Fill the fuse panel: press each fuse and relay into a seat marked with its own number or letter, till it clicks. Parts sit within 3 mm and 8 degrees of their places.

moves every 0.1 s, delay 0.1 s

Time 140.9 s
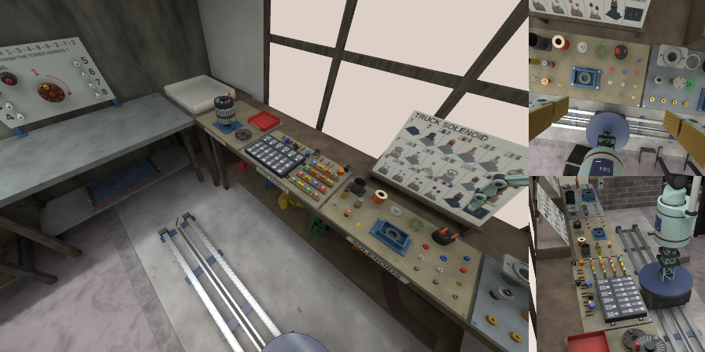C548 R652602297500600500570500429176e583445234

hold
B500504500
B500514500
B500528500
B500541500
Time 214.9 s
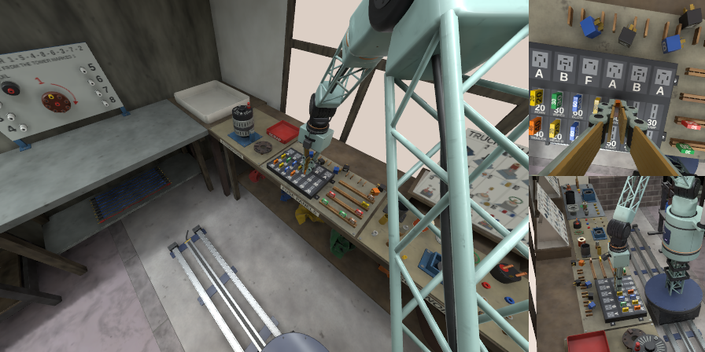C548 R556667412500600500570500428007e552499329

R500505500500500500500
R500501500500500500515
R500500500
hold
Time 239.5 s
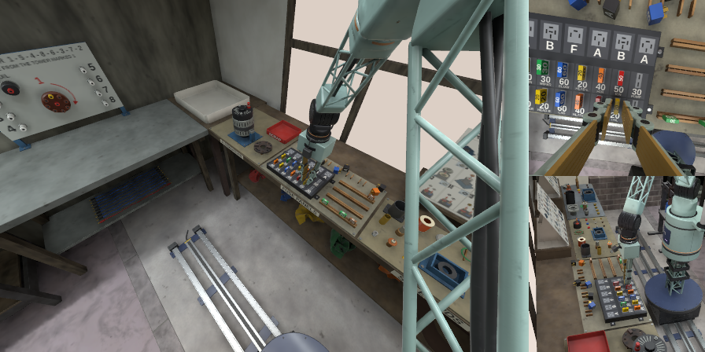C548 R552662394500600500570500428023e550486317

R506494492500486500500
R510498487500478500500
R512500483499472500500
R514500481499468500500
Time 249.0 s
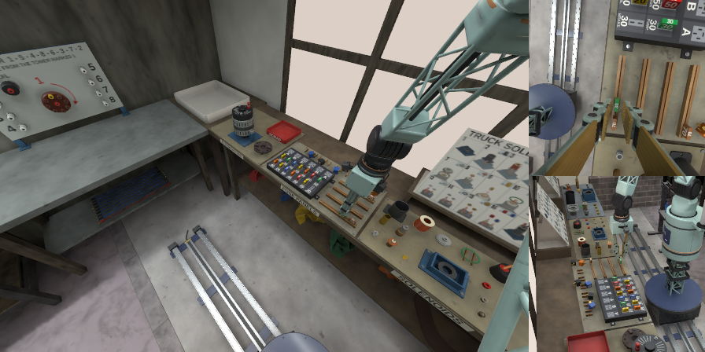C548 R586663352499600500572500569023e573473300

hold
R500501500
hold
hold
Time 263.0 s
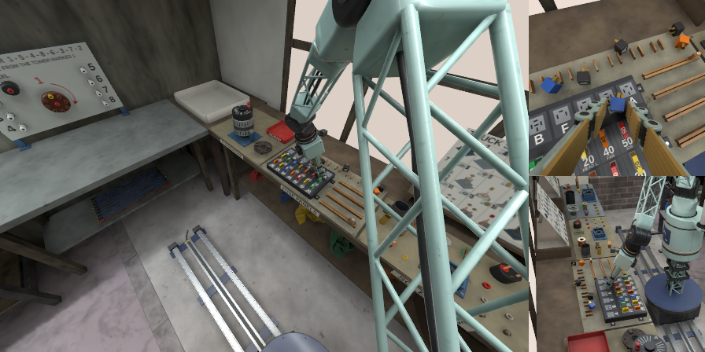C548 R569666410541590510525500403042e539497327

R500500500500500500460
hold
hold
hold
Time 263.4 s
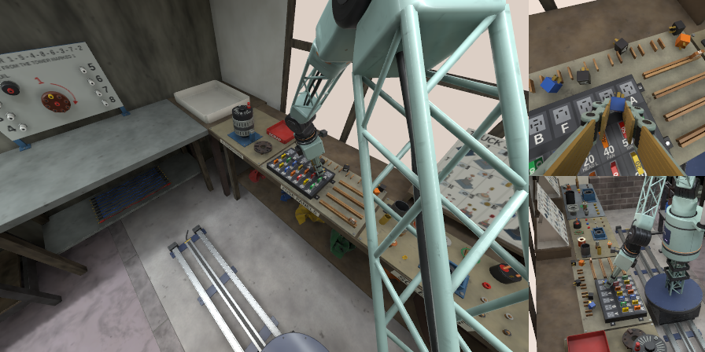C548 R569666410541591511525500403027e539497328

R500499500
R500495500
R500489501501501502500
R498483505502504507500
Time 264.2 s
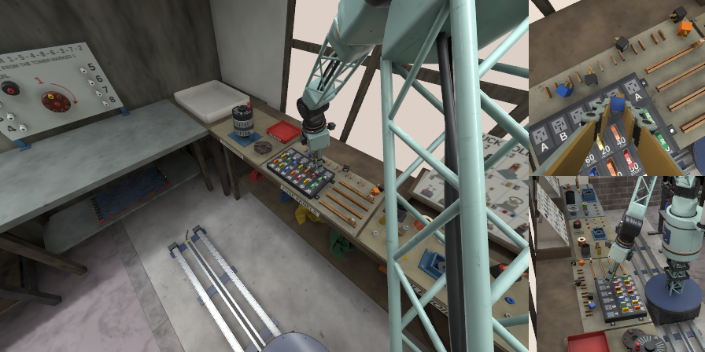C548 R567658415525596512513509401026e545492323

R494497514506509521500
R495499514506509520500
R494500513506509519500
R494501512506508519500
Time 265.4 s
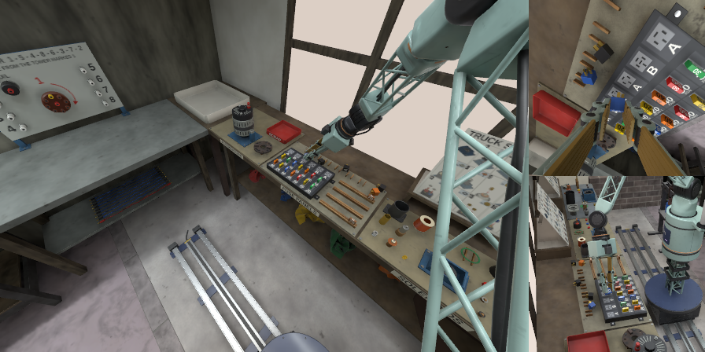C548 R559658430460584537459520411026e575496324

R492502515507511523500
R490504516508512524500
R490504517509513526500
R490505516509513525500
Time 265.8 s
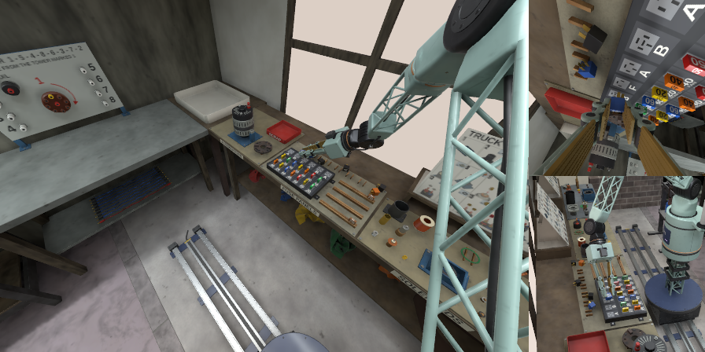C548 R554659438442560554437509423026e585509331

R492506514508511522500
R495507509505507514500
R498508504503503507500
R499505501
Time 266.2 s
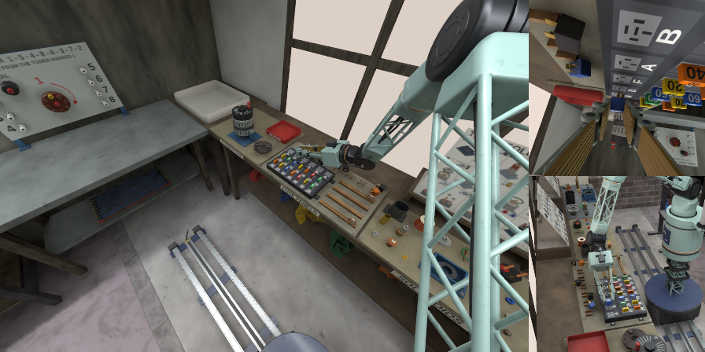C548 R552662442437543565428500430026e590520337

hold
hold
hold
R500502499
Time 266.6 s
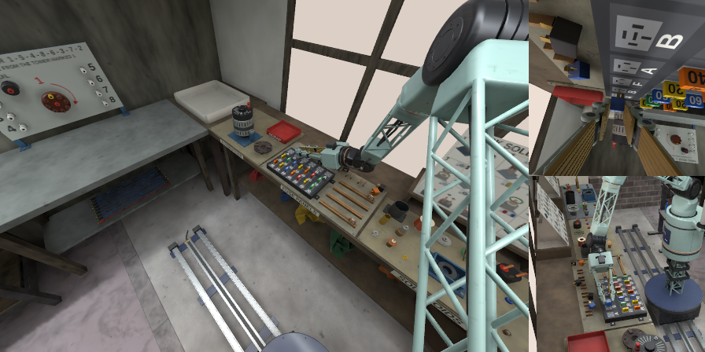C548 R552662442437543565428500430026e590521337

R500504499
R500506499
R500507500
R500508500
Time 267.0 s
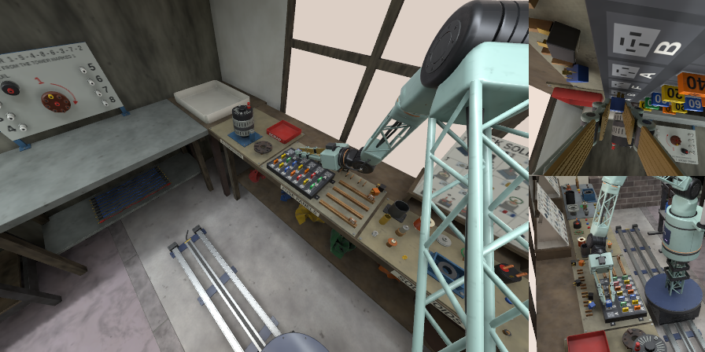C548 R552664442437542565428500430026e590522338

R500510500
R500512499
R500514500
R500515500
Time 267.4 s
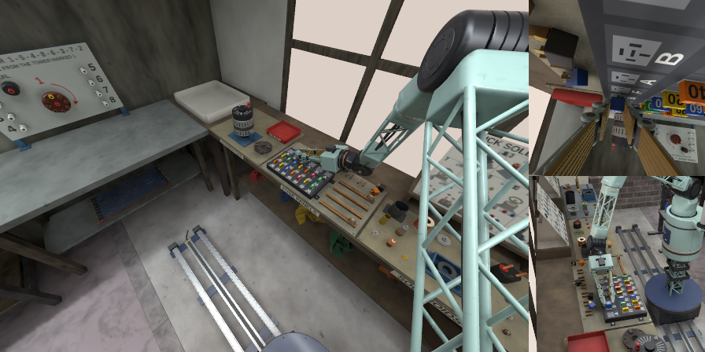C548 R552666442437541566428501430026e591524339

R500516500
R499516500
hold
hold
R500506500
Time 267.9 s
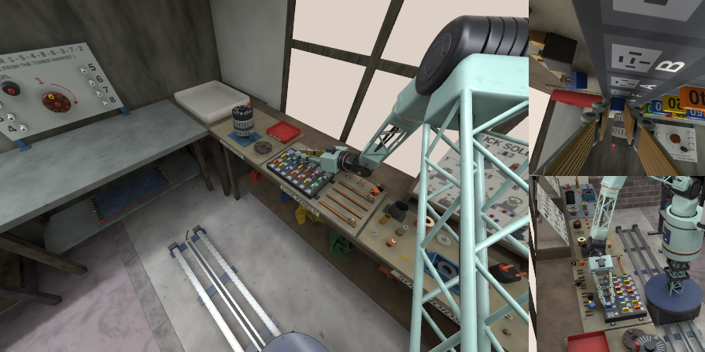C548 R552667442436540566428500430026e591526340

R500501500498501498515
R500500500
R500500500499500499500
hold
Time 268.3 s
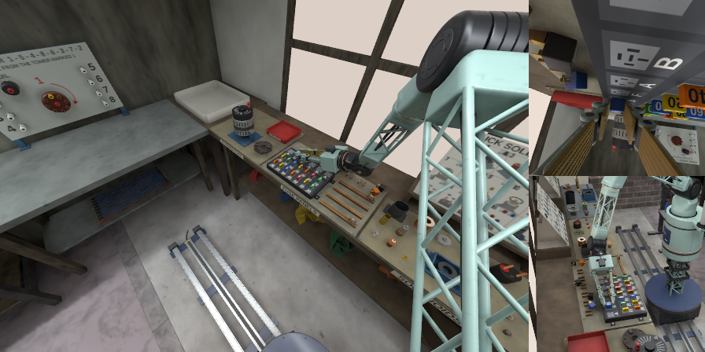C548 R552667442437542566428500431041e590524339

hold
hold
R500499500
R500494499
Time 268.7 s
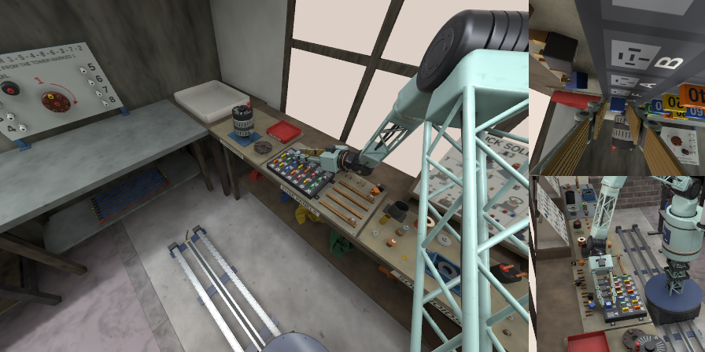C548 R552667442437542565428500431042e590524339

R500489500
R501484500499499498500
R503481501497498495500
R506483502492497489500
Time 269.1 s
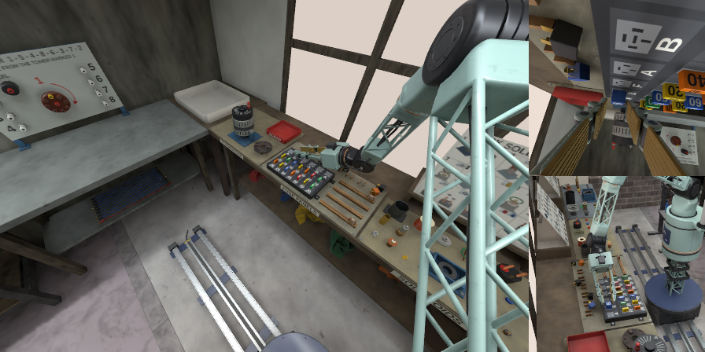C548 R553661442438545564429501430042e589518336

R509488504489495483500
R511493504488494481500
R511496504489495481500
R510497504490496482500
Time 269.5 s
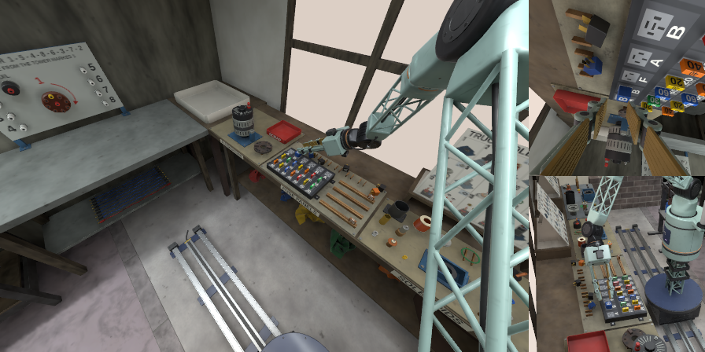C548 R556657443445565552435506424042e584509331

R508497504491497483500
R508498504491497484500
R508498504491496485500
R507498504491496485500
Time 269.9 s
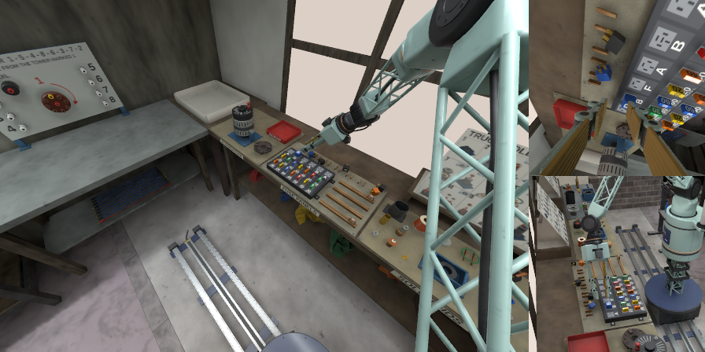C548 R560656445460584538443510419042e575503330

R507499503492497485500
R506499503492497484500
R507500503491496484500
R507501504490496483500
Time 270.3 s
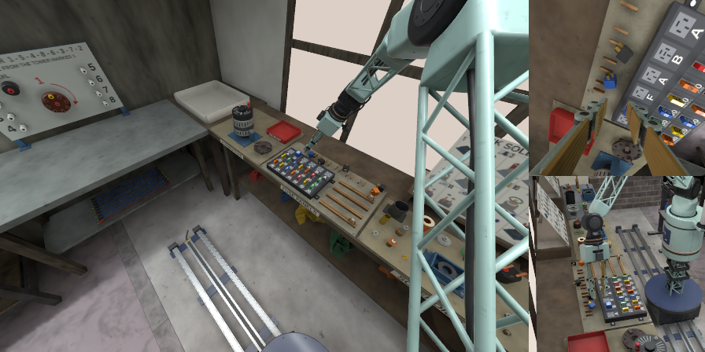C548 R564655446477594525450511414042e568504332

R508501504489496482500
R508501504489495480500
R510505504487494477500
R511508505486493474500
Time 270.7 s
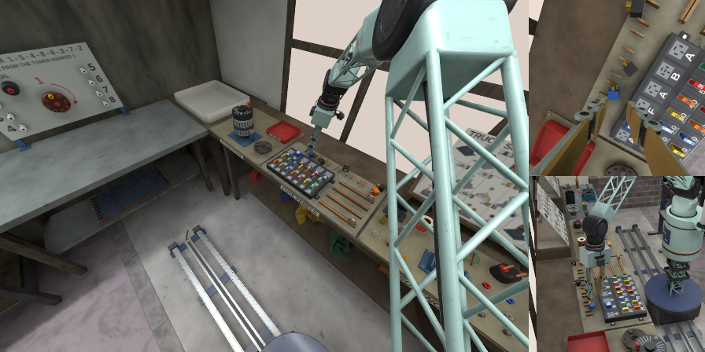C548 R567655448498599511458509410042e561509336

R511513505486494474500
R509516504488495477500
R506516502492497484500
R502514500496498491500
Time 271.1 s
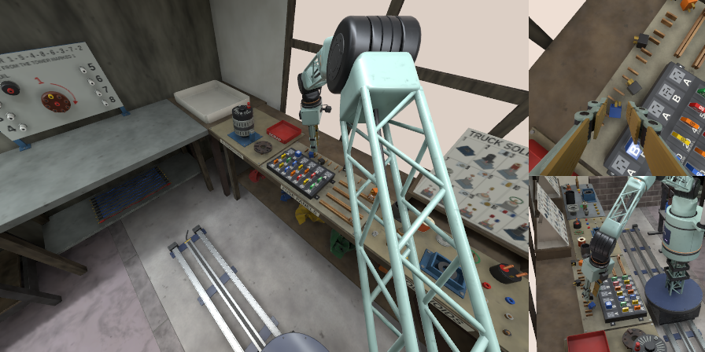C548 R571660450528596494468504405042e548526347

R502508499
R500504500
hold
hold
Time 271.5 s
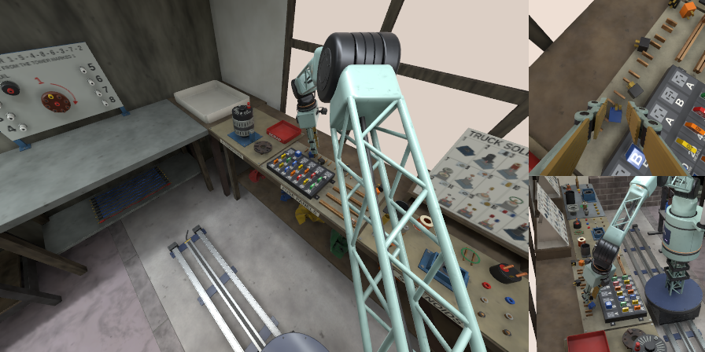C548 R572663450533594493469503405042e545532350

hold
hold
R500503500
R500507500499499501500
R500512501
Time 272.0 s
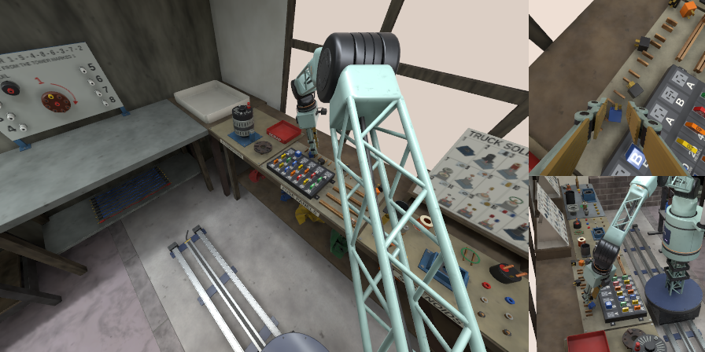C548 R572663450533594493470503405042e545532350

R500515501
R500515500
R500512500
R500508500
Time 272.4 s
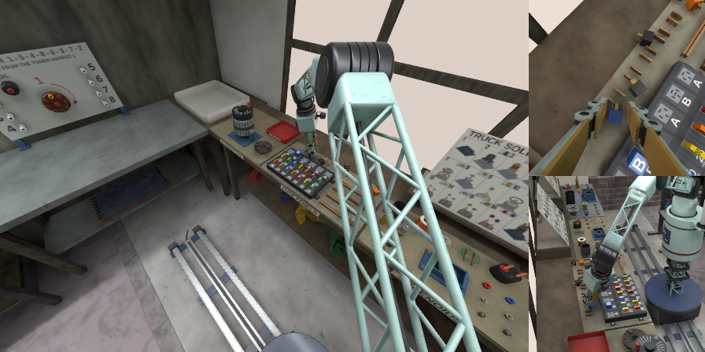C548 R572669450533594492470502405042e545536351

R500505500501500500460
R500503500500500500460
R500501500500500500460
hold
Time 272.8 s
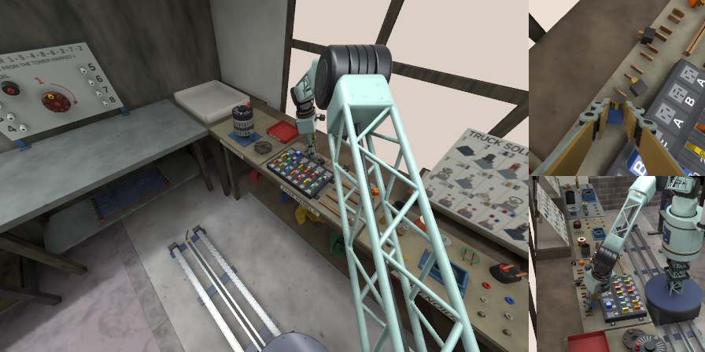C548 R572671450533594492470502405027e545538352

R500501500
hold
R500500500
R500495500
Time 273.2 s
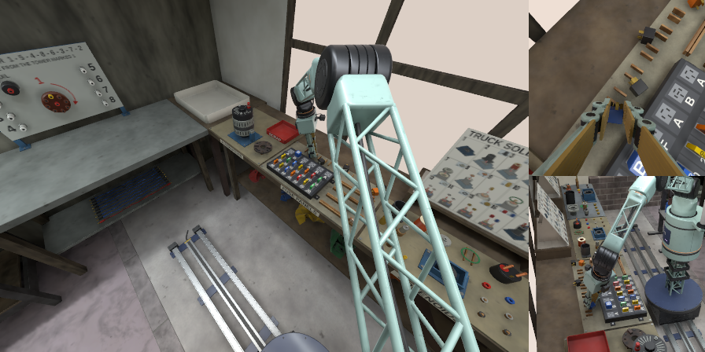C548 R572671450533594492470502405026e545537352

R500489499
R498481496501500502500
R496476491501499506500
R491476480502499512500
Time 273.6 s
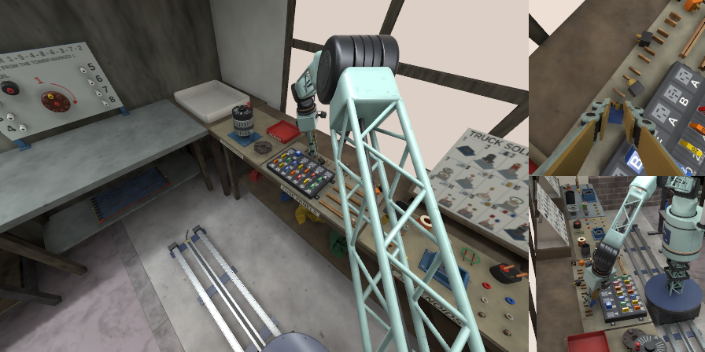C548 R571664449530595494471503404026e546530348

R487482470503499518500
R486493466503499521500
R488504470503499520500
R493510481501500514500
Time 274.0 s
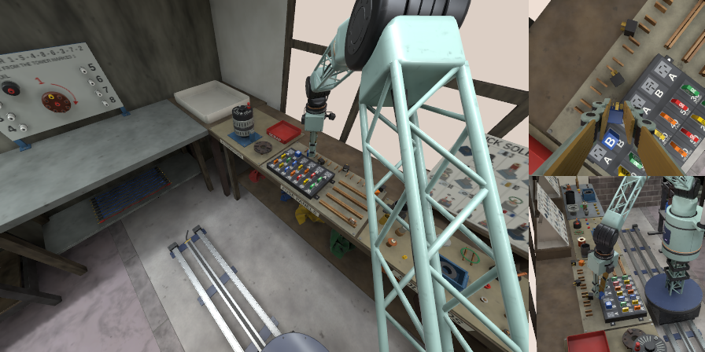C548 R565660437510600500473503404026e552514340

R497509491
R499508498498500503500
R500507500
R500506500
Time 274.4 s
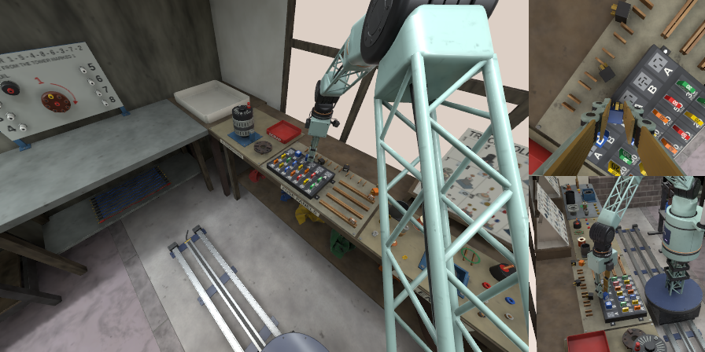C548 R564664434500600500473500404026e557511337

R500505499
hold
R500501500
hold
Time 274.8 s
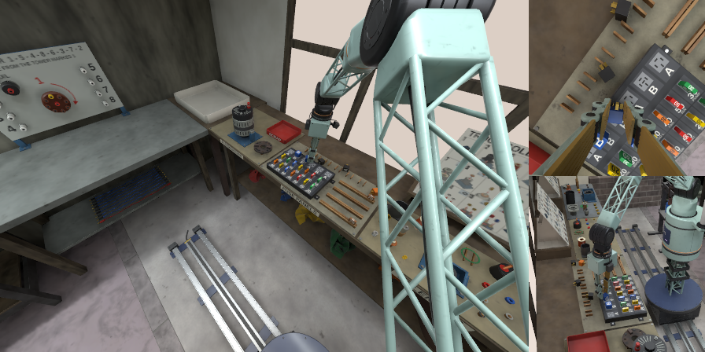C548 R564665434500600500473500404026e557512338

R500501500500500500500
hold
R500501500500500500515
hold
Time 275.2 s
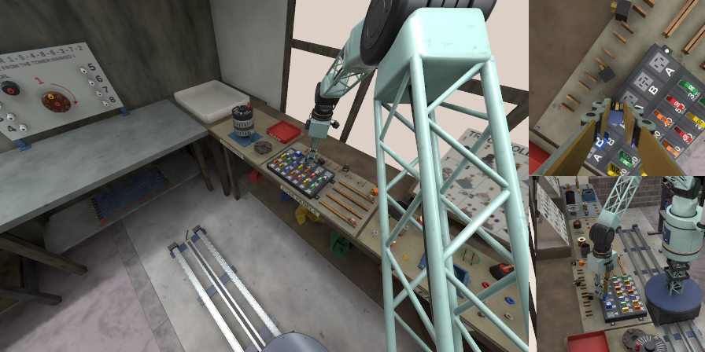C548 R564665434500600500473500404026e557512338

hold
hold
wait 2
R500499500
R500495500500500499500
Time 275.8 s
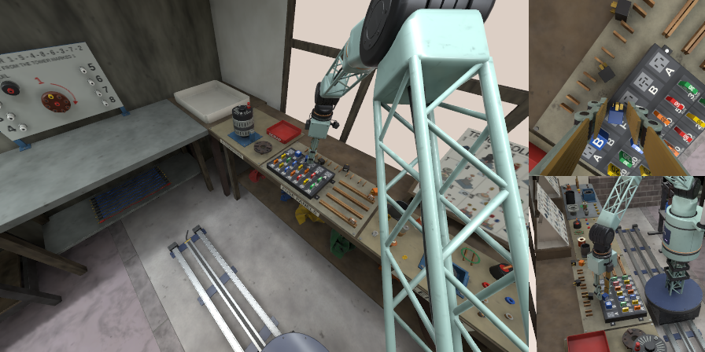C548 R564666434500600500473500404042e557512338

R499489500500500498500
R495482501498500492500
R492478502495500485500
R488480503493500477500
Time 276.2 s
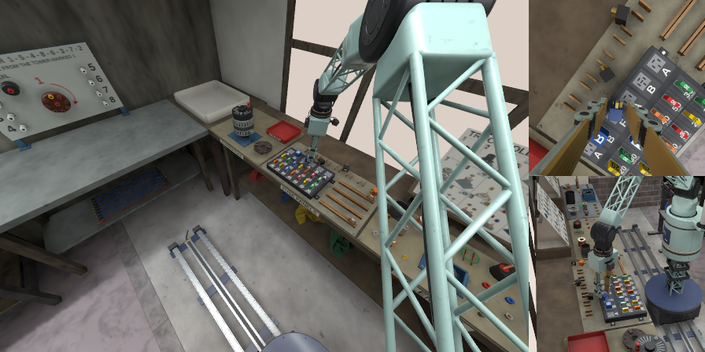C548 R563661434504600499473500404042e554510337

R487485504492500472500
R487494504492500472500
R490502504494500476500
R495506502496500484500
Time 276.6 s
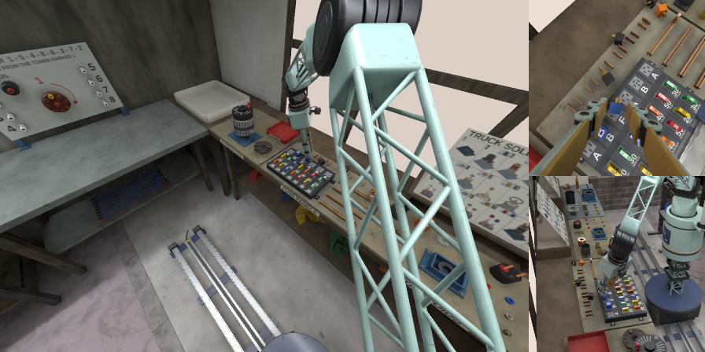C548 R559655435536593489472499404042e536518342

R498507501498500491500
R500504500
hold
hold
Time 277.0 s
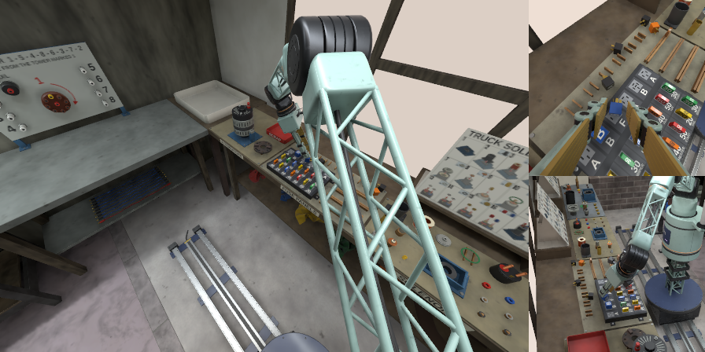C548 R557657435550586486472500404042e528527345

hold
R500504500
R500508501
R499512501
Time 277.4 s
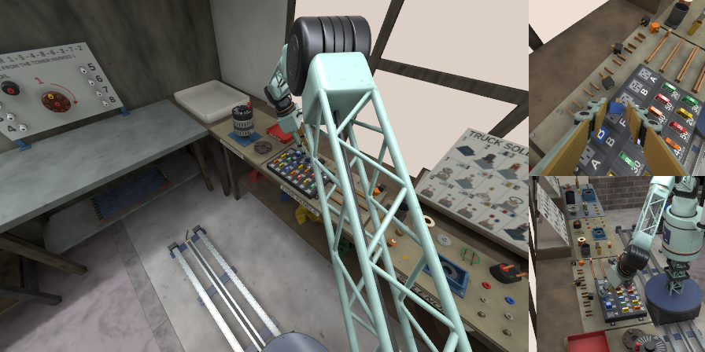C548 R557657436550586486472500404042e528527346

R499514501
R500514500
R500513500
R500509499
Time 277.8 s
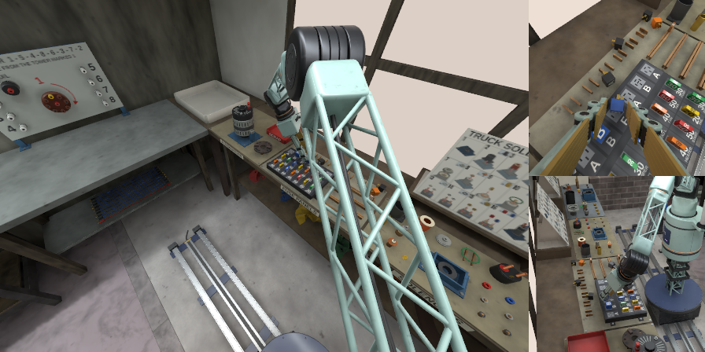C548 R557664436550585486472500404042e528531348

R500506500500500501460
R500503500500500501460
R500501500500500500460
R500499500500500500466
